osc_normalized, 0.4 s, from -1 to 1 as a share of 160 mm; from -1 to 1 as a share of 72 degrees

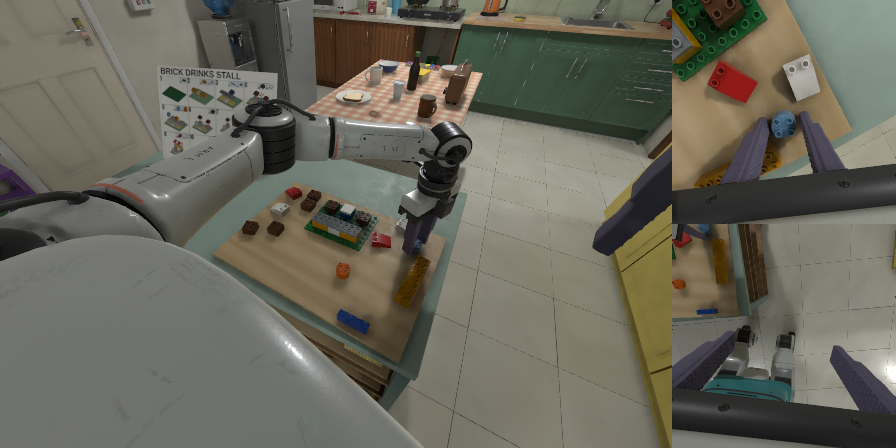R 363 -84 370, 0 0 -100, 0 -100 0, 128. L 567 181 30, 0 0 -100, 98 -21 0, 43. Base. Head 41 45. Camera 131 53 512, 53 46 -71, 66 -75 0

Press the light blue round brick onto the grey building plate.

[0.000, 0.000, 0.000, 0.000, 0.000, 0.000, -1.00, 0.000, 0.000, 0.009, 0.000, 0.000, 0.000, 0.69, 0.000, 0.000, 0.000, 0.000, 0.000]
